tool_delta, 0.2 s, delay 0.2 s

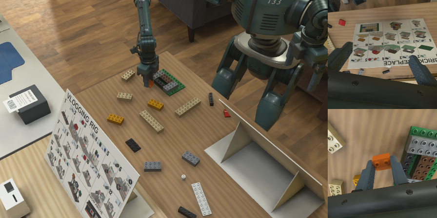R -73 1091 1175, -1 100 0, 48 0 88, 30. L 406 724 811, 0 100 0, 33 0 -95, 110. Base. Camera 1144, 0 73 68, 100 0 0

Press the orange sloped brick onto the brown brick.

R447570484500499543490 L500500500 B500500500
